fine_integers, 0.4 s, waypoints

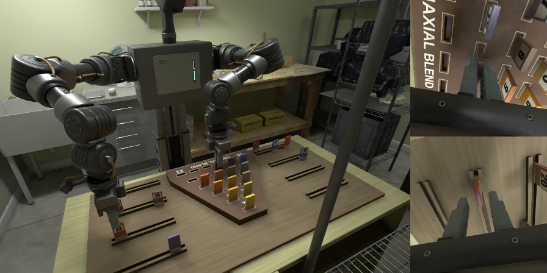R 585 -377 100, 0 0 -100, -100 4 0, 30. L 465 20 79, 1 0 -100, 100 -4 1, 6. Base. Camera 1085 -324 571, -80 37 -46, 44 90 -4
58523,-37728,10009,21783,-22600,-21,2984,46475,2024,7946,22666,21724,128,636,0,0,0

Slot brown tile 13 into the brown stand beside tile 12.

58512,-37738,10022,21783,-22604,-21,2984,46538,2037,7524,22668,21716,136,2073,-1,0,-1
